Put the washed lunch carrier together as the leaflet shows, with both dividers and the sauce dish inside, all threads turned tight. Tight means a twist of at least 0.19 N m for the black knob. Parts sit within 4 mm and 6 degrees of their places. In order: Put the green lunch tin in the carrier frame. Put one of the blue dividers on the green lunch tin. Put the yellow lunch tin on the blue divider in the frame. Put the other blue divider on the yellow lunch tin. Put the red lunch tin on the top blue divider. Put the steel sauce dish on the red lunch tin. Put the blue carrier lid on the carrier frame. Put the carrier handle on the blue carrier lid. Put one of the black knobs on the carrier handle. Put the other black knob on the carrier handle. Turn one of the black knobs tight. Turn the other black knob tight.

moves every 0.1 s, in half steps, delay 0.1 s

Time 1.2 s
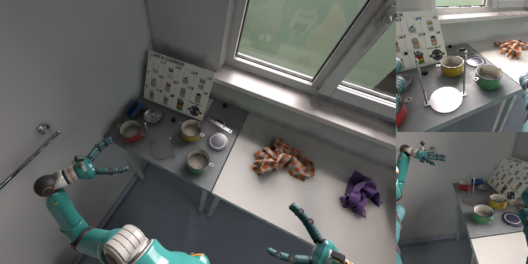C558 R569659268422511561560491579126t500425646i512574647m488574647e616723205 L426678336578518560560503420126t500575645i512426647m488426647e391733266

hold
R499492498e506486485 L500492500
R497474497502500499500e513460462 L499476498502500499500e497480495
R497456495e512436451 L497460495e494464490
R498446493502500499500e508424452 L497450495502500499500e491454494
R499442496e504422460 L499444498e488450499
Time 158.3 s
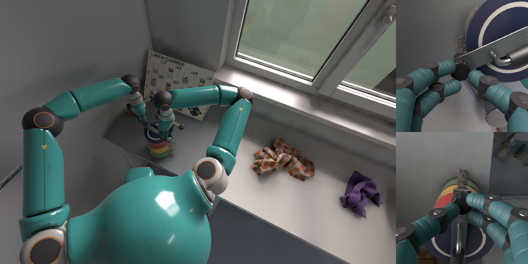C558 R472693368499600501441500419007t500489644i512513646m488512646e547643380 L438693388500600501533501406011t500516646i512485647m488492645e394620331

R506508501498616498500t500501500i500498500m500497499 L500518498500616500500t500499499i500503499m500485506e483528508
R506508499500616498500 L500518498498616500500m500483506e485530508
R506508499500616498500t500502500m500496499 L500518498498618500500t500499500i500504499m500483507e485530508
R506510497498616500500i500497499 L500518498498618500500i500505499m500482507e487530508
R504510497498614500500m500496499 L498518500498614502500e487530508
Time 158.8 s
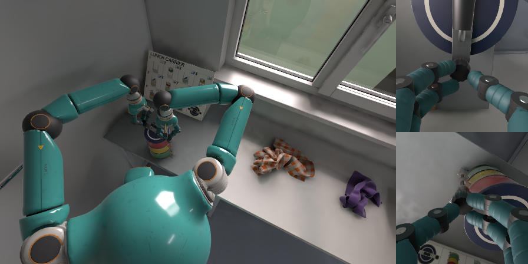C558 R473693368499600501401499513007t500489644i512513646m488512646e547640379 L438693388500600501433501426011t500515646i512486647m488489646e390625332

R504510497498614498500t500501500i500498500m500497499 L498518500498616502500i500504499m500483506e489530509
R502510496498614498500t500499500 L498518502498616500500m500483506e491528509
R502510496498616498500 L498518502500616502500m500482506e493528507
R502510496498616498500i500499500 L498518502500614502500i500503498m500481506e495528507
R501510496498616498500i500498499 L500518502500616502500e497526506
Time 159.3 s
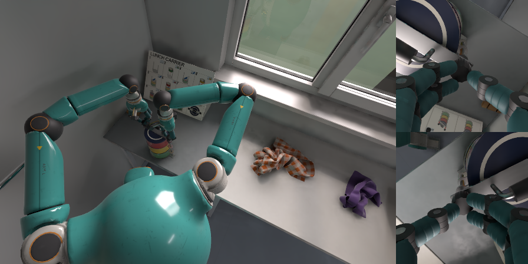C558 R473693368500600501464499593007t500489644i512513646m488513646e547637379 L438693388501600502403500523010t500515646i512486647m488489646e388630333

R501510496498614500500t500501500i500497499m500496499 L500518502500616502500i500504498m500480506e499526506
R501508496500616500500t500503499m500495498 L500518500500616502500e499524506
R500508498498616498500t500504499i500495499m500494498 L502518500500616502500m500479506e501524508
R498508498498614500500 L502518500500616502500e501524508
R500508498498586500500 L502518500500588502500m500478506e501518506
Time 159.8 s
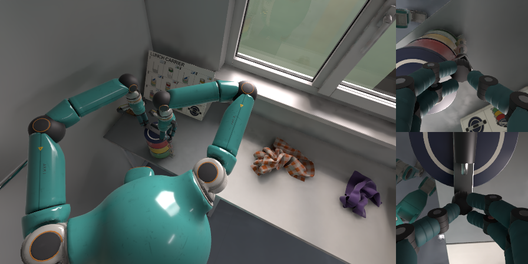C558 R472693368500600500564500577007t500489644i512513646m488513646e547634378 L438693389502600500472500596010t500515646i512486647m488489646e387634334

R500508498498540500500 L502518498500542502500e502512502
Lm500477506
hold
Rt500502499i500496499m500495498 L500518498500502502500m500476506
R500504498 L500512498i500505499
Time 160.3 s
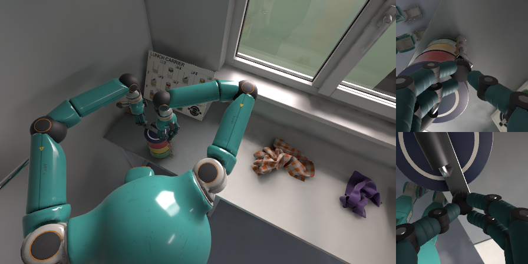C558 R472693368500600500576500565007t500489644i512513646m488513646e547633378 L438693389501600500490500599010t500515646i512486647m488489646e388634334

R500498498 L500504498500500502500m500475506
R500494498500472500500i500497499 L500500498500470502500
R501492496500426500500m500495499 L498498498500426500500i500503499m500491502
R501494496500396500500 L496496499500398500500i500499500m500513496e501484496
R500498498498388500500t500495502i500501501m500503501 L496500499498388500500i500497501m500519495
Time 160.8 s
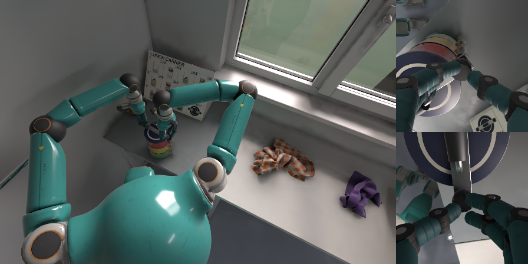C558 R473692367500600500547500588003t500490643i512511645m488509645e547634378 L438692388500600501455500589018t500515646i512491646m488468652e387634334

R502502500498388500500 L498502500498386500500i500497501m500516496
R504504502500388500500 L498502500498388500500i500497501e504484497
R502502502500388500500 L498504498498388500500
R502502500498388500500e502508500 L500504498498388500500e505484495
R502504500498388500500 L500502498498388500500
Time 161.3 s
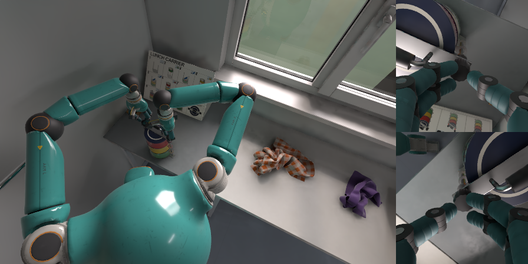C558 R473692367500600500437500578010t500486645i512513646m488513646e547637379 L438692388500600500400500493011t500515646i512487647m488487647e389628333

R502502502500388500500 L500502498498388500500e507482495
R500502502500388500500 L500504498498388500500
R500502502498388500500 L500502500500388500500
R499502504498386500500 L502502500498386500500e511480493
R499502504500388500500 L502502498498388500500
